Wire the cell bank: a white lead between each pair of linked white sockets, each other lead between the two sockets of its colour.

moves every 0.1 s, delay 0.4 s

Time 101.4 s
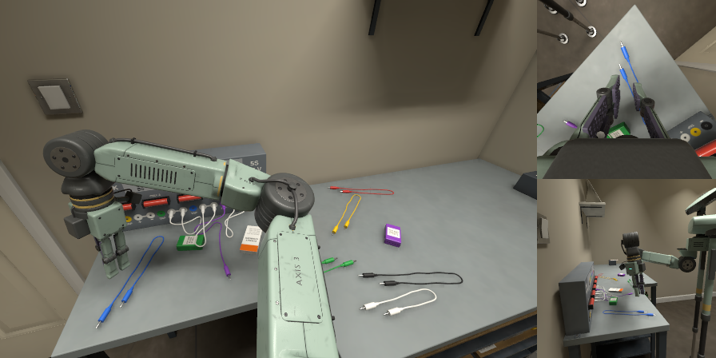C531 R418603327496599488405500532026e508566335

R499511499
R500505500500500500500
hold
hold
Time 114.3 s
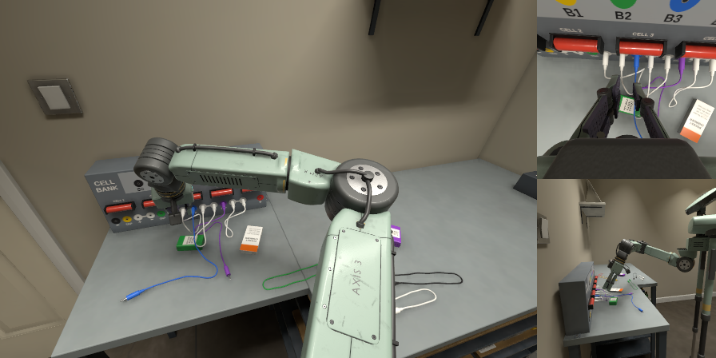C531 R441599369483588544593500537020e541554326

R487505464494453491500e485515509
R488508466495453490500e479512510
R489511470496453489500e477503508
R490514472498453489518e473502508
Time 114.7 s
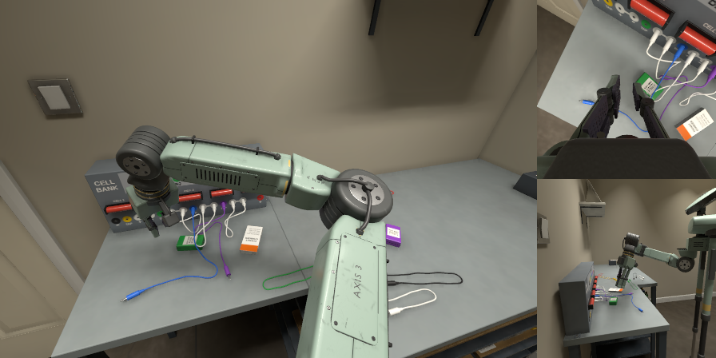C531 R435597351472593521557499582020e540561329

R492515474501454490500e471506508
R493515478502459491500e473507507
R495515483502469493500e481504504
R496516488502479496500
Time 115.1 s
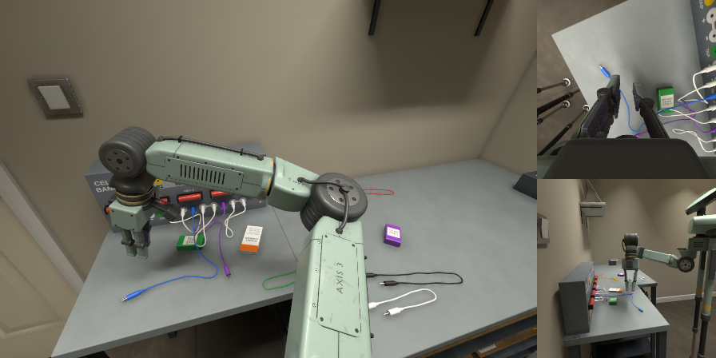C531 R430601337480598499491499600020e530564333

R499515495501490498500
R500512499
R500507500
R500502500500500500500
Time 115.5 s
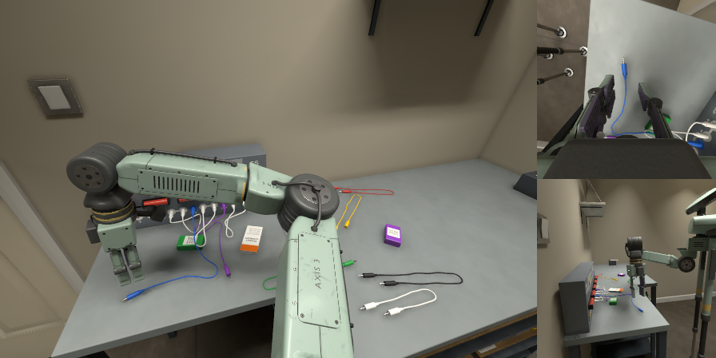C531 R428608330492600495446500584038e521566335

R500500500
hold
R500502500500500500484
R500508500
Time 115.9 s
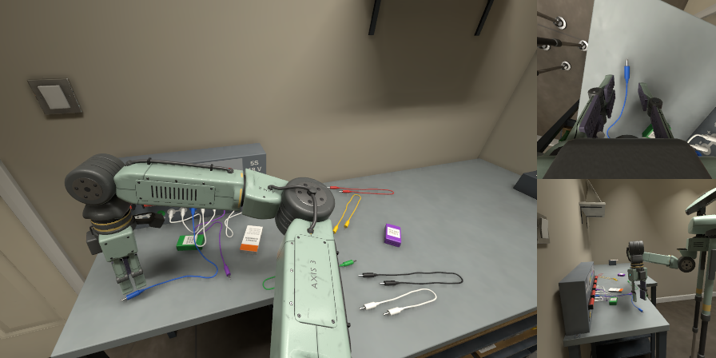C531 R428611329493600495444500583038e521568335

R500516500
R500523500
R500526500e503510501
R500522500e502509501
R500516500e501508501
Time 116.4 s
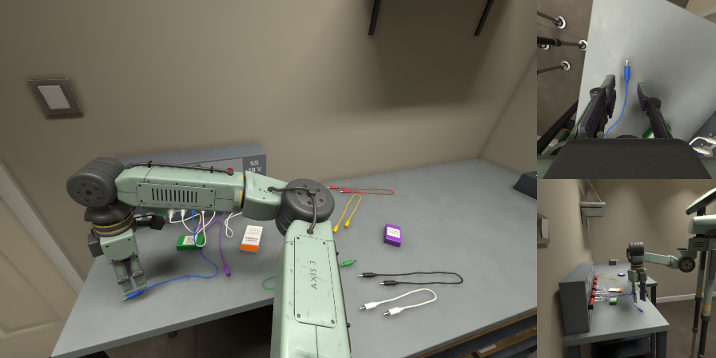C531 R428614329493600495444500583028e521570335

Re501503500
R500502500
R500501500500501500478
hold
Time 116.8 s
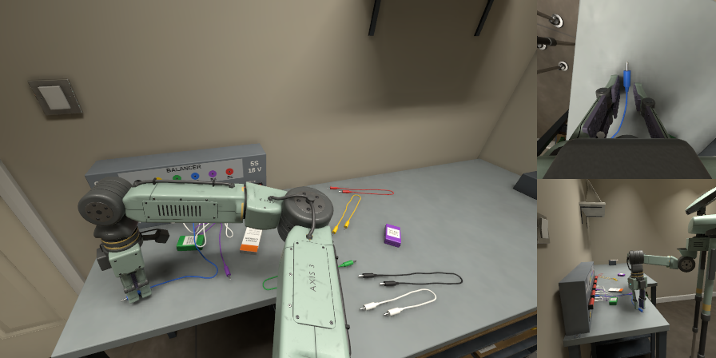C531 R428624329493600495444500583022e522575336

hold
hold
hold
hold
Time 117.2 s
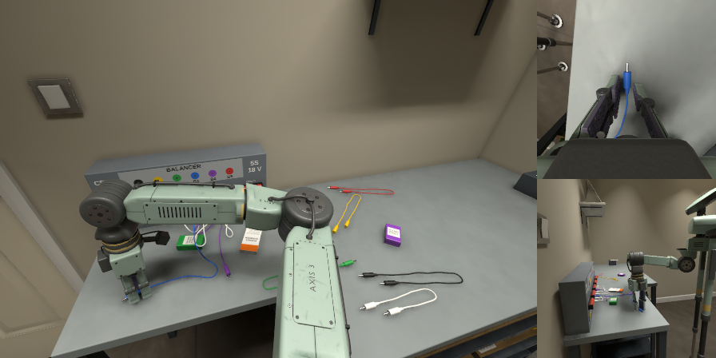C531 R428624329493600495444500583016e522574336

hold
hold
hold
hold
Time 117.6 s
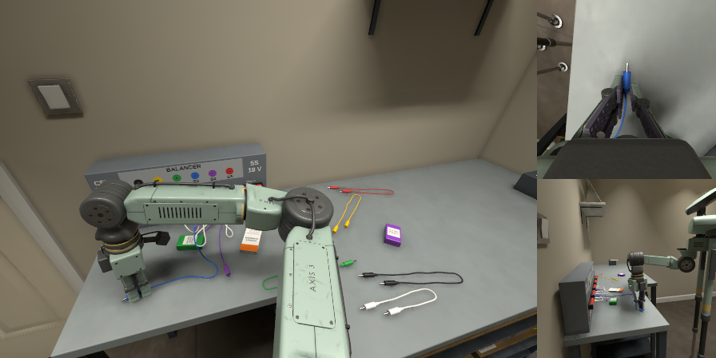C531 R428624329493600495444500583011e522574336

R500494500
R500486500
R501474502500504500500
R504464506500510500500
R509462515500521500500e509477495
R514465523500532500500e514475493
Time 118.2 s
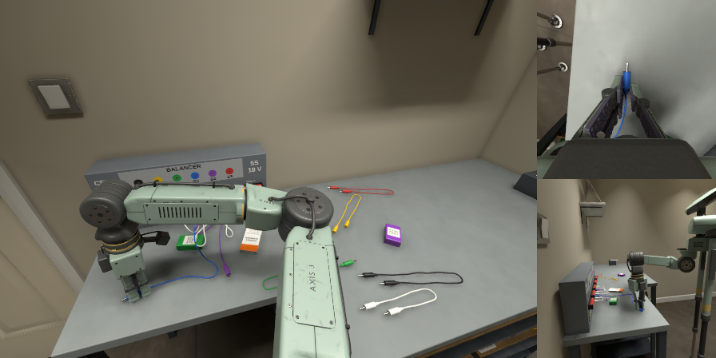C531 R428623329493600495444500583010e522574335

R516467528500538500500e515476492
R518469530500541500500e515477491
R520473533500542500500e516477490
R522478536500542500500e514481491
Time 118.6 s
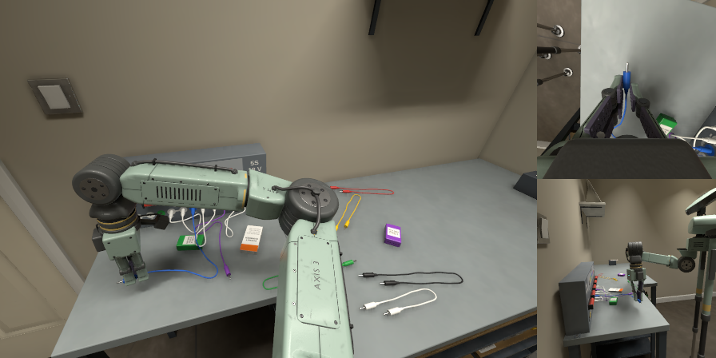C531 R430608334492600497464500593010e525564334

R523483538500541500500e512483491
R523484539501542500500e510484491
R523481538501542500500e505483492
R522479536501541500500e501482492
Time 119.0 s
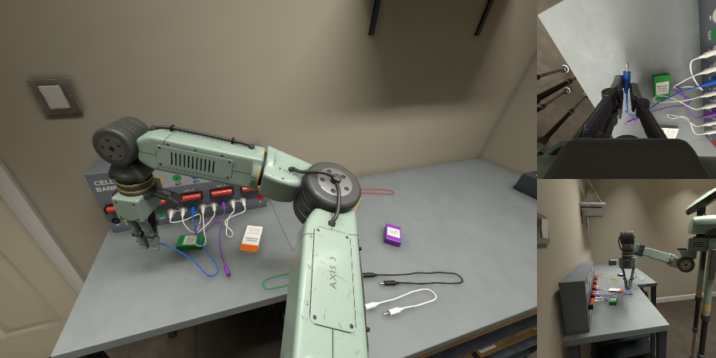C531 R437597345491600501517500599010e530557331

R520480532501538500500e498483493
R515482527501532500500e495486495
R509490524501522500500
R502499521500512500500
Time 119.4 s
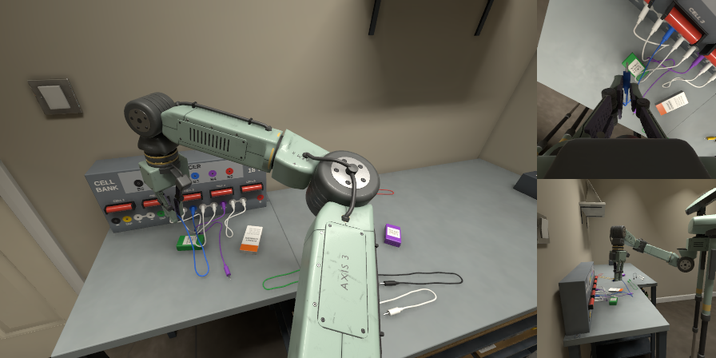C531 R447589362493600506570500571010e533550327

R499505517
R497505513
R498503507501500500500
hold
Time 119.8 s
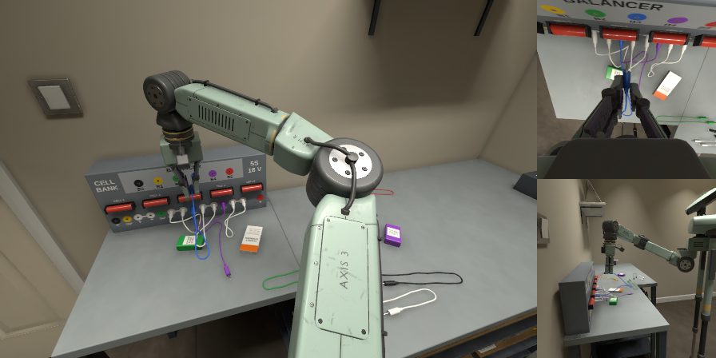C531 R453582374496600509595500532010e531545325

hold
hold
hold
hold
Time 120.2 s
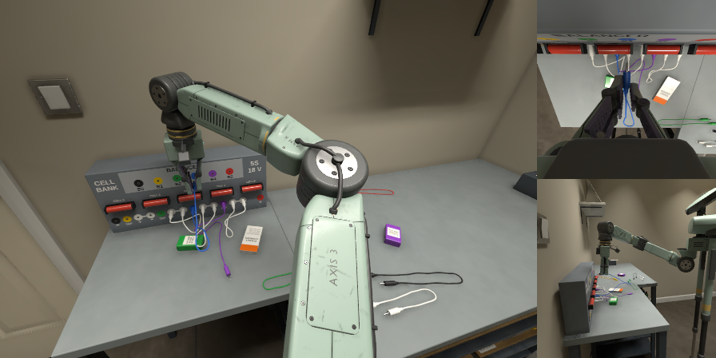C531 R453584380497600509596500527010e528546327

R498500509500499500500
R495500518
R495501519
R496500515
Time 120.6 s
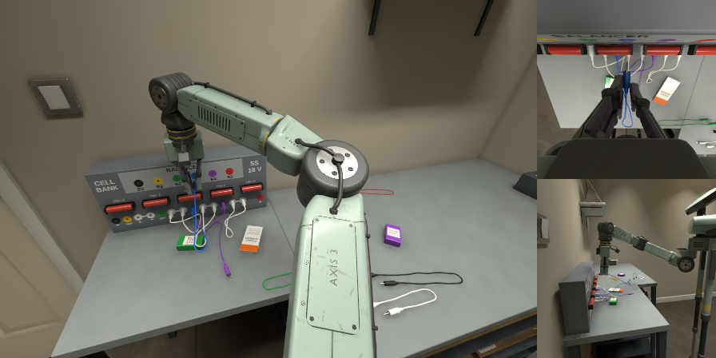C531 R453584380497599510596500527010e528546327

R497499511
R498500509
R498500510e492498500
R497500510
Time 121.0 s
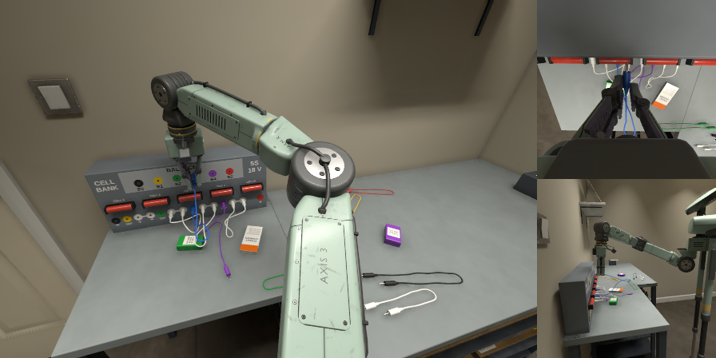C531 R451584385497600509596500528010e523547328

R497500510
R497500508
R498500507
R499500507
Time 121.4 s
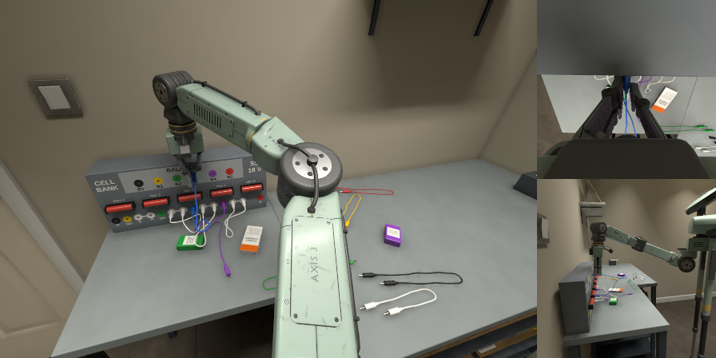C531 R450584389497600508596500528010e519548329

R500500505503500501500
R500500502
R500500501
hold
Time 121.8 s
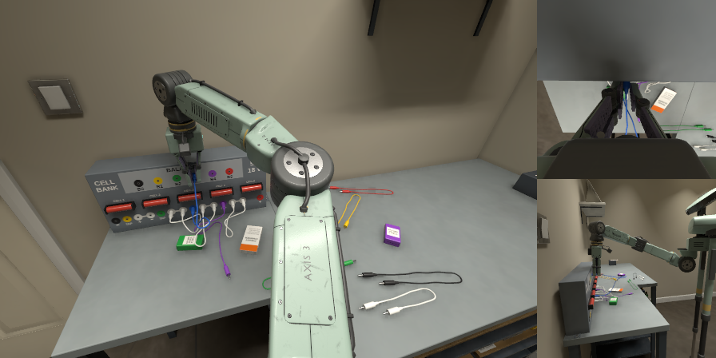C531 R450584390498600507596500528010e517548330

hold
R499500501501500500510
hold
R500500500
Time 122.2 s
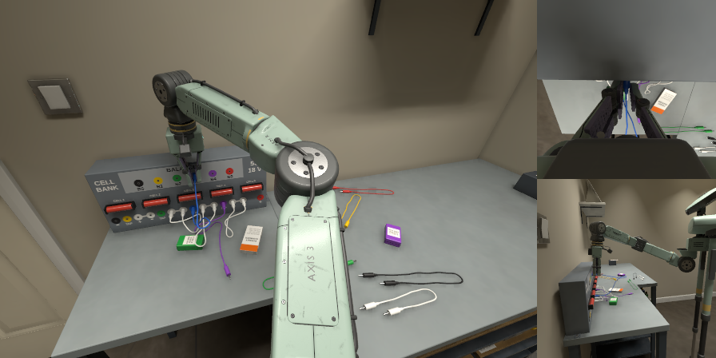C531 R450584390497600509596500529010e519548329

hold
R501498499
R500494498
R501488495500499500500
